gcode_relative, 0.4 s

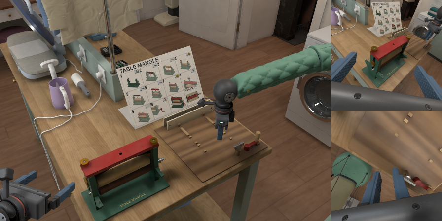R 656 -180 161, 0 0 -100, 70 -71 0, 22. L 629 470 365, 53 -76 -37, -82 -58 0, 110. Base. Camera 1 536 1032, 64 -45 -62, -58 -81 -1

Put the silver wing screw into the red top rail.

T1 G91 G1 X-10.3 Y-38.5 Z-14.7 A-0.3 B-0.3 C16.6 S22.0
